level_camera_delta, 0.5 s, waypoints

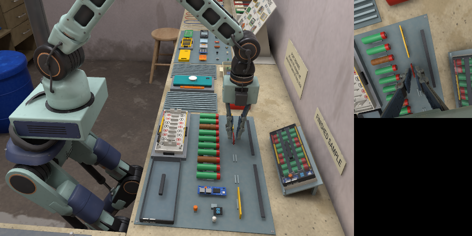R 174 583 766, 0 100 1, 100 1 -9, 14. Camera 1421, 0 57 82, 100 1 0

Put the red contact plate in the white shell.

R500502500500500500486
